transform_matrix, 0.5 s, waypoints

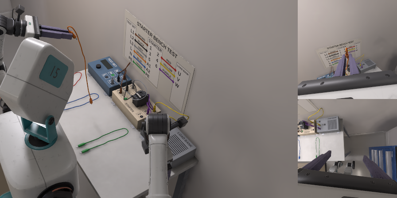R 384 -216 404, 22 17 -96, -13 -97 -20, 128. L 317 384 556, 94 -21 -26, -22 -97 0, 13. Base. Camera -58 -731 1309, 43 59 -68, 85 -51 10
right matrix: 0.967 -0.127 0.221 0.384 -0.166 -0.972 0.166 -0.216 0.194 -0.197 -0.961 0.404; gripper: 0.128
left matrix: 0.256 -0.224 0.940 0.317 -0.064 -0.975 -0.215 0.384 0.965 -0.005 -0.264 0.556; gripper: 0.013
base: 0.000 0.000 0.000

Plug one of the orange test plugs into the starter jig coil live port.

left matrix: 0.256 -0.224 0.940 0.317 -0.064 -0.975 -0.215 0.384 0.965 -0.005 -0.263 0.557; gripper: 0.000
